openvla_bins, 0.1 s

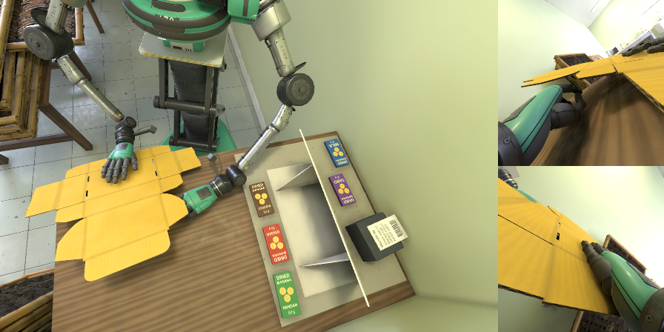R -428 48 828, 11 97 19, 16 17 -97, 30, tips 54 104 74, 27 144 96, 4 154 100, -18 145 97, -40 123 83. L -231 149 750, -65 62 44, 51 -7 85, 0, tips 33 -78 94, 29 -109 122, 5 -40 64, -10 -37 59, -22 -37 54. Base. Camera 1606, 12 -41 -91

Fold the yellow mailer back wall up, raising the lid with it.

127 125 130 142 125 131 80 128 128 128 127 127 129 128 128 128 128 128 128 128 129 127 128 128 128 128 128 128 0 128 128 128 128 128 128 128 128 128 128 128 128 128 128 128 128 128 128
